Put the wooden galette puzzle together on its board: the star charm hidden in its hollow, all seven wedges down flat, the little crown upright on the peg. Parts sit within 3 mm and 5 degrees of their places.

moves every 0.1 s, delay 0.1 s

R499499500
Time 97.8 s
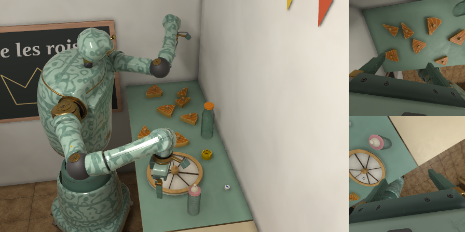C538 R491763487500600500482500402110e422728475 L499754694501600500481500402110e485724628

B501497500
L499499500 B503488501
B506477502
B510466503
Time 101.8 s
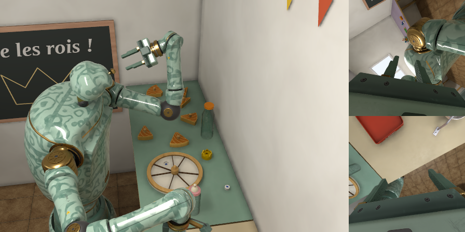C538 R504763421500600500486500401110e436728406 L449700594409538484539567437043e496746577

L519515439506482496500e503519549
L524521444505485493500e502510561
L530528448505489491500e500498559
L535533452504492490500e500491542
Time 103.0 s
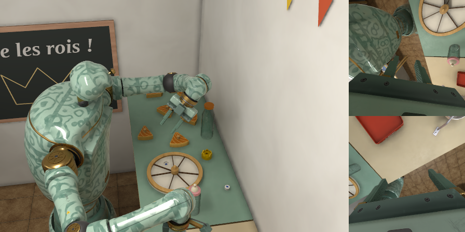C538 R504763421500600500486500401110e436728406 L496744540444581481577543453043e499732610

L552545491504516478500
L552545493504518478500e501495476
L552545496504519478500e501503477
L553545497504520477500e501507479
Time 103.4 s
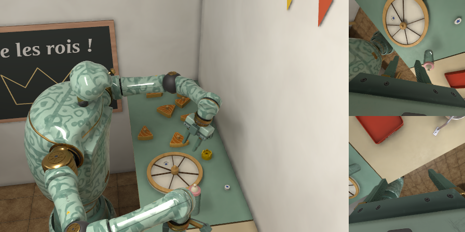C538 R504763421500600500486500401110e436728406 L518764536469595497573522435043e500725600

L554545499504522477500e500511483
L554545500505523477500e500517485
L554543502505523477500
L551541502505523477500
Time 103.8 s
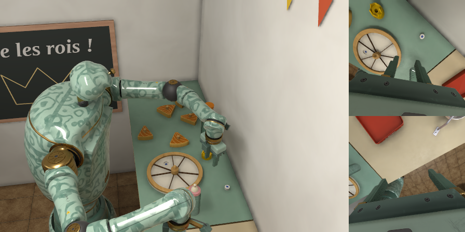C538 R504763421500600500486500401110e436728406 L542784535503600508553506415043e500730591

L545538502504521480500
L536534502503518484500
L523528502502512489500
L511522501501506494500
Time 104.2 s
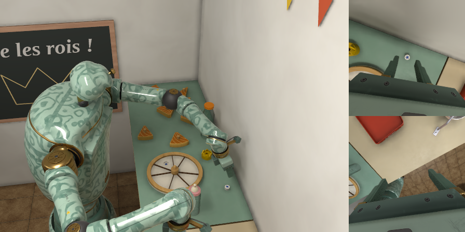C538 R504763421500600500486500401110e436728406 L560801537531595509527500404043e499740589

L504516500
L500511499
L499506500e500500500
L500503500
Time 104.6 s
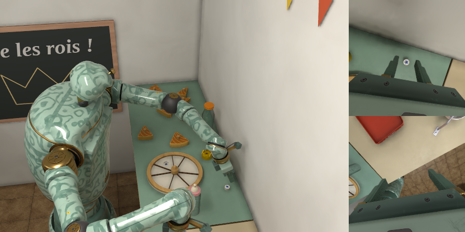C538 R504763421500600500486500401110e436728406 L562808537534594509524500403043e499745588

hold
hold
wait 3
L499499501
hold
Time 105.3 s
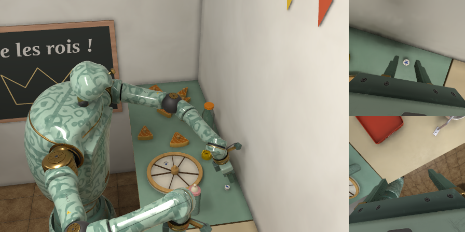C538 R504763421500600500486500401110e436728406 L562808537534593509524500403043e499744588

hold
L499499500
hold
L499500500
L498504497
L496510495500501499500
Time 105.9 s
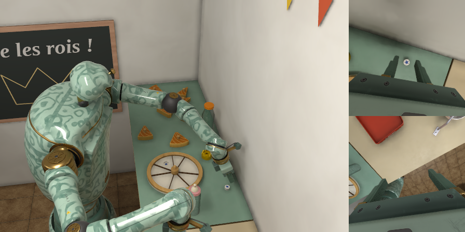C538 R504763421500600500486500401110e436728406 L562808537534593509524500403043e499744588

L496517496
L498521498
L499521499
L499518500
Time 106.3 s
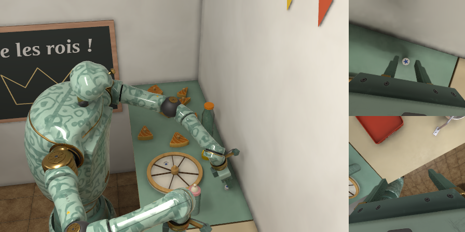C538 R504763421500600500486500401110e436728406 L561816535535593508524500403043e498748586

L499512500
L499505500500500500460
L500502500500500500460
L500501500500500500472
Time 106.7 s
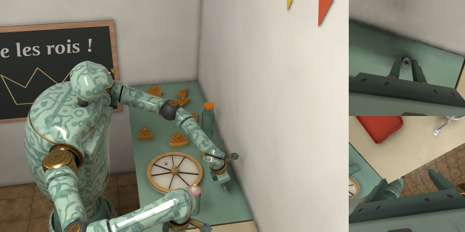C538 R504763421500600500486500401110e436728406 L561821535535593508524500403021e497752585

hold
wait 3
L499496501
L499488501
L499473501500499500500
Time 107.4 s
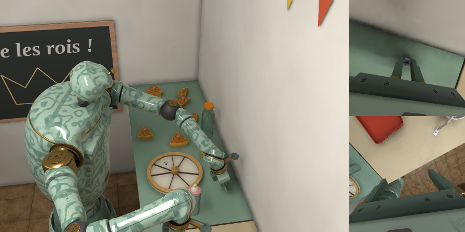C538 R504763421500600500486500401110e436729406 L561820535535593508524500403020e497751585

L498462502500497500500
L494466507500491500500
L490476513500483500500
L485487519499474500500
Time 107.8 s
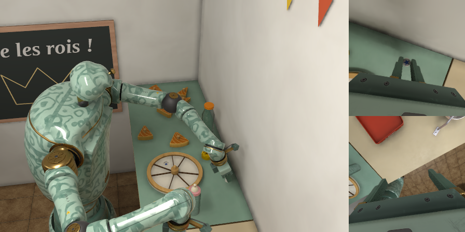C538 R504763421500600500486500401110e436728406 L560807536535593511530500405020e499743589

L480495524499466501500
L477500525500463501500
L476501525500461500500
L474500524500461500500
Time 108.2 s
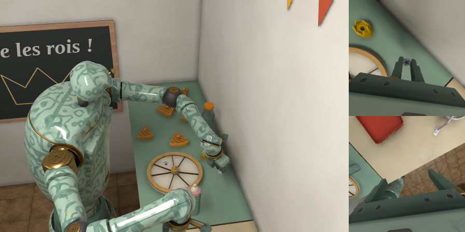C538 R504763421500600500486500401110e436728406 L552804546526593525570499429020e500740593

L473500523500461501500
L473500521499461501500
L472501519499461500500e500496513
L471501518500460500500e499498516
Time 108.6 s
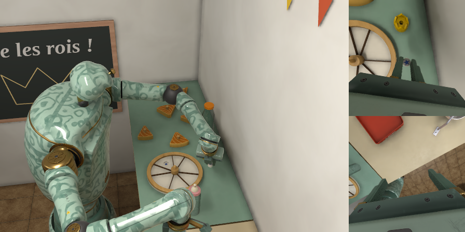C538 R504763421500600500486500401110e436728406 L540804556508594535598499480020e500739598

L470500517500461501500
L470501515499461501500
L470500513499461500500
L469500512500461500500
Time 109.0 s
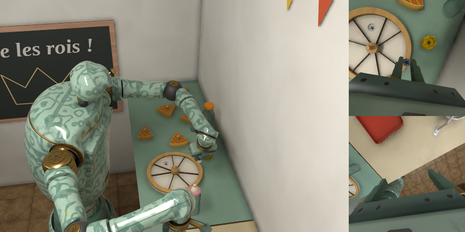C538 R504763421500600500486500401110e436728406 L528804563487594533592499539020e499740607

L469500511500461501500
L470501509499461501500e487524531
L470501508499461500500
L469500507499462500500
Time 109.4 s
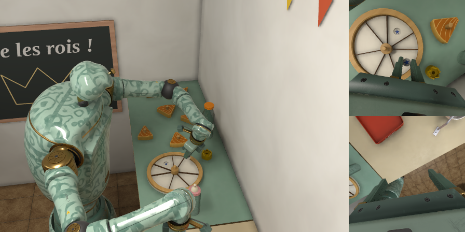C538 R504763421500600500486501401110e436728406 L514804567470594519554500584020e495748620

L469500506499462501500
L470500505499461501500
L471501503499462501500
L474503502500468501500e473528519
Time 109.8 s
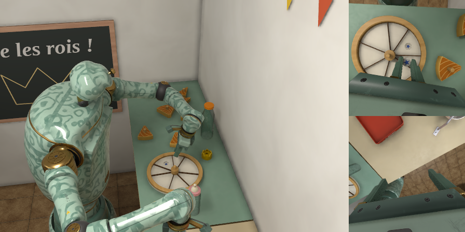C538 R504763421500600500486501401110e436728406 L501804570465594499498500600020e485760634

L479506502500475501500e476524514
L487510501500484500500
L494513500500492500500
L498513499500497500500
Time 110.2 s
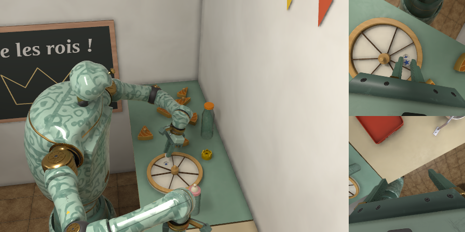C538 R504763421500600500486501401110e436728406 L492807571468593486460500592020e475770641

L499512500
L499508500500500500500
L500504500
L500501500
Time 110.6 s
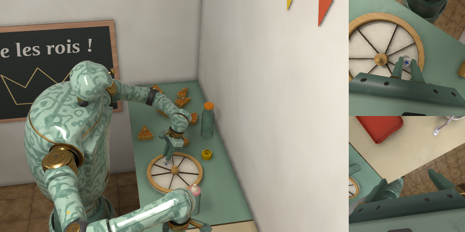C538 R504763421500600500486500401110e436728406 L491812571468593485457500590020e473773641

hold
hold
L499499500500500501500
L498500499499500502500
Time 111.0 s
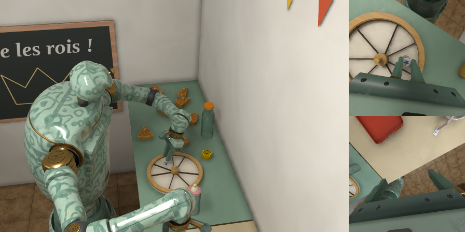C538 R504763421500600500486500401110e436728406 L491812571467593485457500590020e473773641

L498502499499499502500
L498504499
L499508500
L499513500
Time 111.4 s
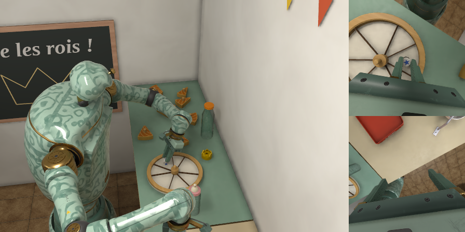C538 R504763421500600500486500401110e436728406 L491814570466592483456500590020e473774641

L499512500
L500507500
L500503500
L500501500500500500510
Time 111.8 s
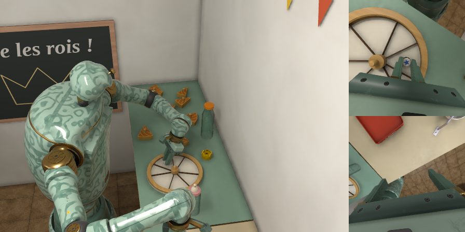C538 R504763421500600500486500401110e436728406 L491818570465592483456500590020e471776640

L500502500500500500509
L499501500
hold
hold
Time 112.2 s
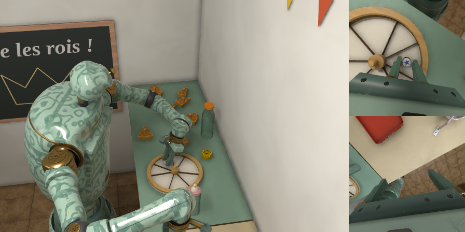C538 R504763421500600500486500401110e436728406 L491819570465592483456500590029e471776640

hold
L500494501
L500487501
L499474501
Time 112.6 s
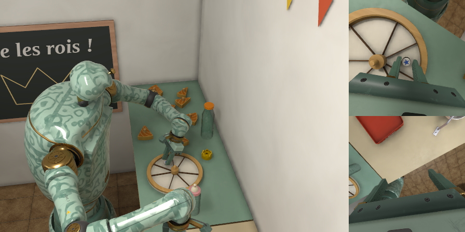C538 R504763421500600500486500401110e436728406 L491817571465592483456500590029e471775640

L497463504
L492466514501501499500
L485476526501502498510
L478487540501503497500
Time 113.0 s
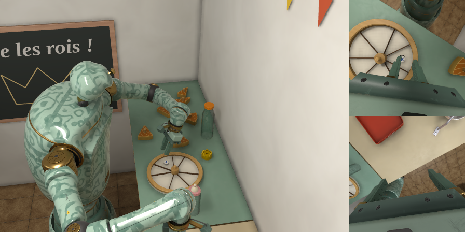C538 R504763421500600500486500401110e436728406 L488803575467593485457500590029e473769644

L473496551502503496500e460481543
L471500555502503496500
L470501557502504496500
L471501555503504496500
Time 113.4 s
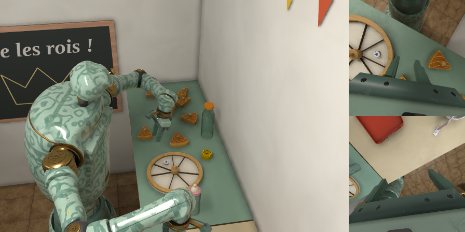C538 R504763421500600500486501401110e436728406 L477801597473595488461501592039e457759662

L472501551503504496500
L475502545502504496500e462406510
L479503540501503497500
L486506529501501497500
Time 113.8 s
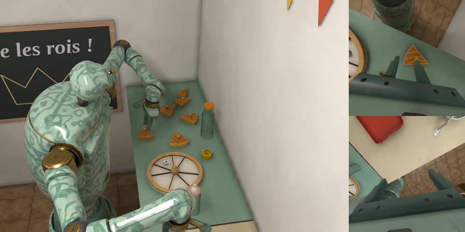C538 R504763421500600500486500401110e436728406 L465803618478597492466500594039e436724674

L493510516
L497512507
L499511502500501500500
L500508500
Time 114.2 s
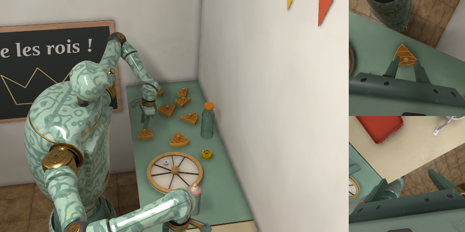C538 R504763421500600500486500401110e436728406 L462807625480598493467500594039e431713672

L500504500
hold
L500500500
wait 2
L500505500
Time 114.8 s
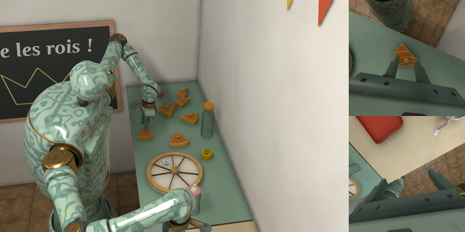C538 R504763421500600500486500401110e436728406 L462809625480598493467500595039e432715673

L501510500
L501514500500499500500
L500515501
L500511500
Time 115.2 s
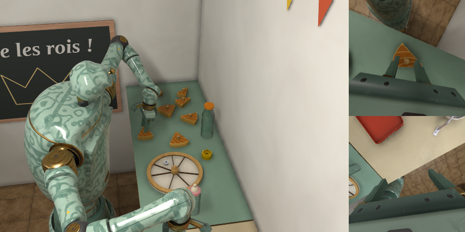C538 R504763421500600500486500401110e436728406 L463813625480598493467500594039e434719673

L500505500500500499460
hold
L499501500
hold
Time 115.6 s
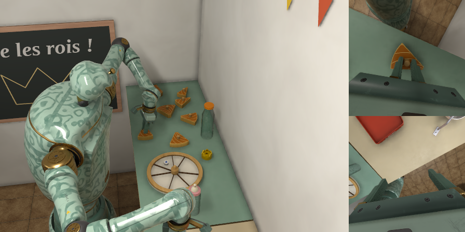C538 R504763421500600500486500401110e436728406 L463816625481598493467500594014e434721673

hold
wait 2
L500495500
L500488500
L500473499
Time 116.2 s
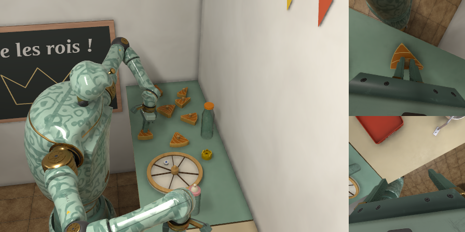C538 R504763421500600500486500401110e436728406 L463815625481598493467500594014e434720673

L502461497500499500500
L507464489500496501500
L514473478500492501500
L523486467500489500500
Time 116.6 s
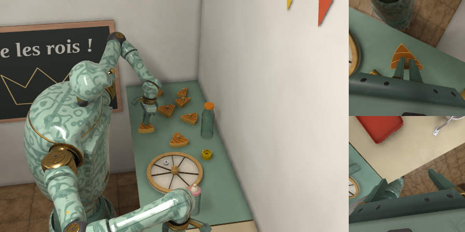C538 R504763421500600500486500401110e436728406 L465800621481598492463500593014e431713672

L529496458500486500500
L532500454499483500500e541602487
L532499453499483499500
L532498451500484499500
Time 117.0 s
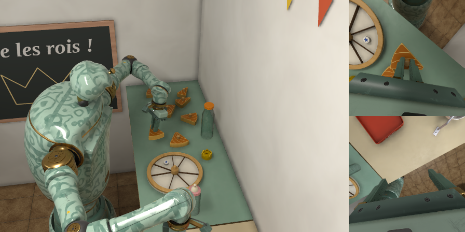C538 R504763422500600500486500401110e436728406 L478798603482598488443500582014e444745671

L533499450500484500500
L533500451500484500500
L532499452499484499500e541513460
L532499452499483499500e538502463
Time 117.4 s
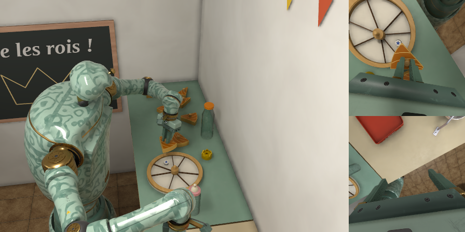C538 R504763421500600500486500401110e436728406 L493798581485598485425499566014e466765653

L533499452499483499500e536497462
L533499452499484499500e532497460
L532500454499484500500e527495460
L528501460499486500500e521492466
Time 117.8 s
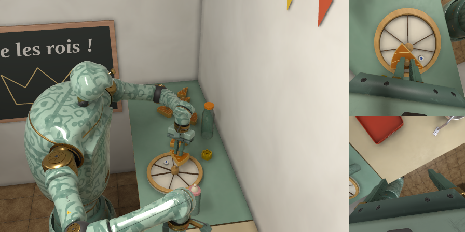C538 R504763421500600500486500401110e436729406 L507798560490598483411499545014e483765635

L523501467499488499500e515494472
L514502479499492499500
L507504490
L503505497499499500500
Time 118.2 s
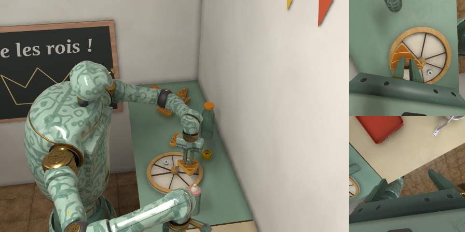C538 R504763421500600500486500401110e436728406 L516799548493598481405499531014e490762622

L500504500
hold
hold
L500500501
hold
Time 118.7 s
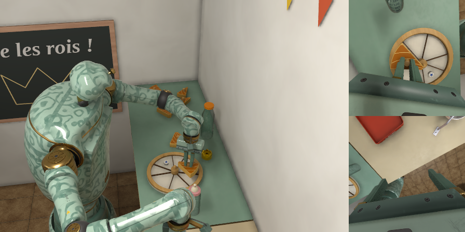C538 R504763421500600500486500401110e436728406 L516800547493598481405499531014e490763621

hold
L499499500
hold
L499502499
L500505499501499499500e501499500
L500512500e500499502
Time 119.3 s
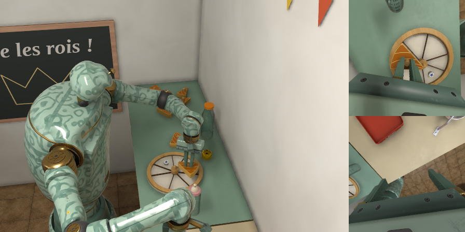C538 R504763421500600500486500401110e436728406 L516801547493598481405499531014e490764621

L500518500e498504502
L499520500
L499518500
L500513500
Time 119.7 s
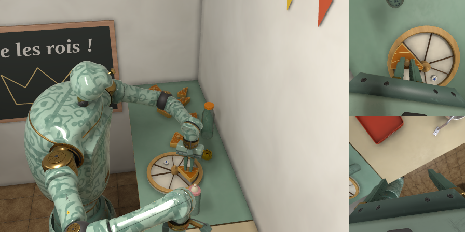C538 R504763421500600500486500401110e436729406 L516808547494598482405500530014e489765622

L500509500
L499505500
L499502500500500500511
hold
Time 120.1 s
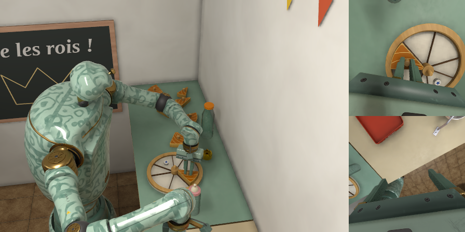C538 R504763421500600500486500401110e436728406 L516813547494598482405500530014e488768621

hold
hold
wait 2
L500495501
L500488501
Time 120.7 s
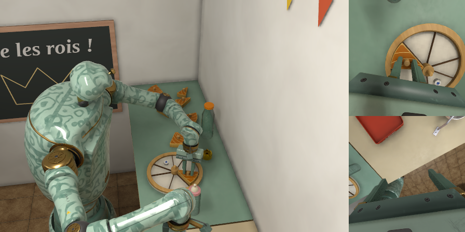C538 R504763421500600500486500401110e436729406 L516813547494598482405500530025e488768621

L499479501
L498473504
L496478515501499500500
L494488527501498500514
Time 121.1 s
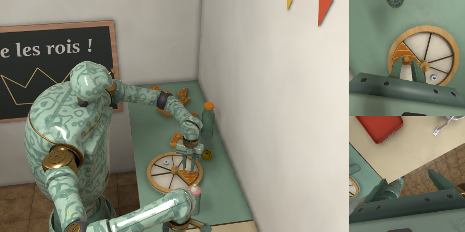C538 R504763421500600500486500401110e436728406 L516805548494598482405500530025e489764623

L492495541501497500500
L490499552502496500500
L490500557502496500500
L491500559503496500500
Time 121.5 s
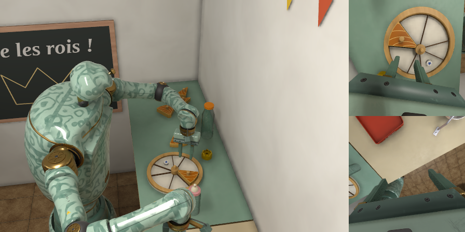C538 R504763421500600500486501401110e436729406 L513802565495598483403500525039e483761637

L492500560503496500500
L492500560503496500500
L493500560503496501500
L495500559503496500500
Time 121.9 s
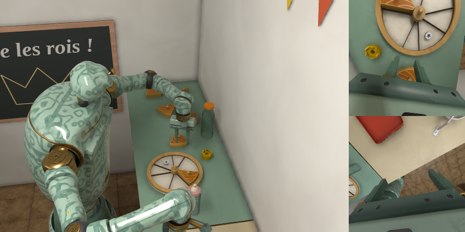C538 R504763421500600500486501401110e436729406 L510802591497599487402500519039e468755656

L496500559503495500500
L497500559502496500500
L498500560502496500500
L499500560503495500500
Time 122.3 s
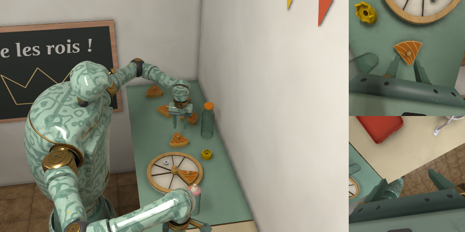C538 R504763421500600500486501401110e436729406 L508802617498599489401499513039e452745668

L500499559503496500500
L501500559503496500500
L502500559503496500500
L503500560503496501500
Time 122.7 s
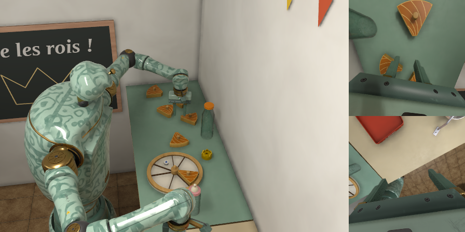C538 R504763421500600500486500401110e436729406 L508802644498600493400499506039e442736673

L504499560503495501500
L505500559503495500500
L506500559503496500500
L507500557503496500500
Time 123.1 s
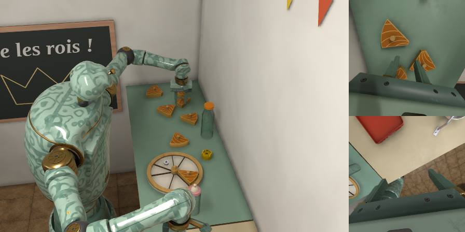C538 R504763421500600500486500401110e436729406 L510802670498600496400498499039e440734673

L508503549503496500500
L507506539503497500500
L505510524502498500500
L502512511
